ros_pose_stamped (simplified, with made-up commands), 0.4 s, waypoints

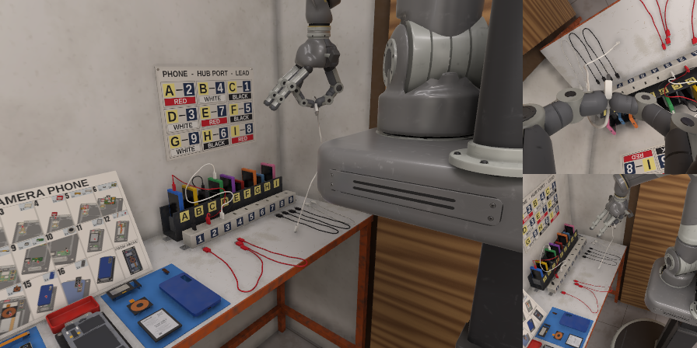R 426 -223 1199, 12 -7 -99, 53 85 0, 1, tips 0 -15 157, 30 126 155, 0 9 160, -30 126 155. Base. Camera -108 535 1267, 68 -68 -27, -72 -70 -4
pose: {position: {x: 0.4262, y: -0.2232, z: 1.1993}, orientation: {x: 0.273, y: 0.959, z: -0.018, w: 0.070}}
gripper: {position: 0.0012}
thumb: {thumb_x: 0.0000, thumb_y: -0.0150, thumb_z: 0.1572}
index: {index_x: 0.0303, index_y: 0.1262, index_z: 0.1551}
middle: {middle_x: 0.0000, middle_y: 0.0095, middle_z: 0.1596}
ring: {ring_x: -0.0303, ring_y: 0.1257, ring_z: 0.1554}
base: {forward: 0.0000, left: 0.0000, turn_left: 0.000}

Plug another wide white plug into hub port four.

pose: {position: {x: 0.5025, y: -0.2124, z: 1.1717}, orientation: {x: 0.225, y: 0.968, z: -0.022, w: 0.112}}
gripper: {position: 0.0004}
thumb: {thumb_x: 0.0000, thumb_y: -0.0023, thumb_z: 0.1499}
index: {index_x: 0.0303, index_y: 0.1257, index_z: 0.1552}
middle: {middle_x: 0.0000, middle_y: -0.0124, middle_z: 0.1454}
ring: {ring_x: -0.0303, ring_y: 0.1259, ring_z: 0.1552}
base: {forward: -0.0001, left: 0.0000, turn_left: 0.000}
